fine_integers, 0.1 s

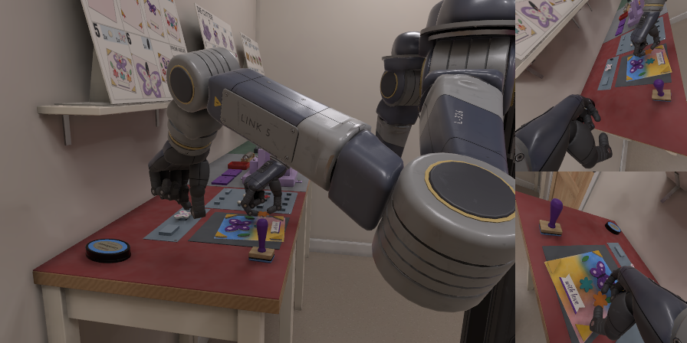R 413 -103 838, 0 0 -100, 81 59 0, 15, tips 17 26 107, 17 66 108, 7 45 63, -10 42 56, -22 42 51. L 467 234 948, 0 0 -100, -65 76 0, 12, tips 18 -28 107, 17 -67 108, 6 -43 74, -10 -40 66, -22 -39 59. Base. Camera 255 761 1144, 19 -96 -22, -98 -20 1
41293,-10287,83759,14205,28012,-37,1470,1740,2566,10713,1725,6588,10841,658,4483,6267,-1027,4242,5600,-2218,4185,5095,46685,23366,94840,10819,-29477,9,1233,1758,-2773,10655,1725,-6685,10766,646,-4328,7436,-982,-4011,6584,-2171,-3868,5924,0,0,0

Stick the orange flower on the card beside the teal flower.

41260,-10304,83520,14151,28046,-42,0,1718,2930,10555,1792,5956,10596,662,4431,6313,-1078,4283,5561,-2178,4172,5092,46697,23361,94827,10819,-29475,20,1245,1756,-2781,10654,1711,-6687,10759,645,-4330,7447,-988,-4006,6570,-2152,-3860,5919,8,5,2
